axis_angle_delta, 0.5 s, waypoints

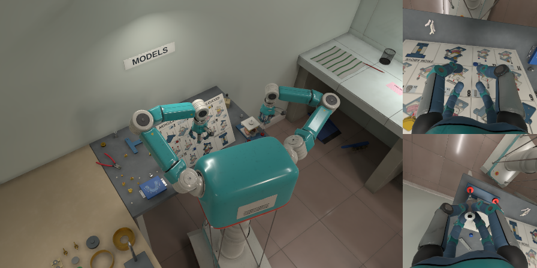R 355 -302 136, -1 -1 -100, 15 99 -1, 12, tips 0 -13 123, 13 0 123, 0 13 123, -13 0 123. L 332 102 177, 0 0 -100, -91 41 0, 38, tips 0 26 123, 26 0 123, 0 -26 123, -26 0 123. Base. Camera -662 488 1474, 60 -24 -77, -35 -94 2

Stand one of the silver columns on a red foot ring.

right position: -0.4 -0.1 -2.2; gripper: 0.0; thumb: 0.0 1.1 -0.6; index: -1.8 0.0 -1.0; middle: 0.0 -1.8 -1.0; ring: 1.7 0.0 -1.0
left position: 0.0 0.0 0.0; gripper: 3.9; thumb: 0.0 0.0 0.0; index: 0.1 0.0 0.0; ring: 0.0 0.0 0.0
base: 0.0 0.0 0.0
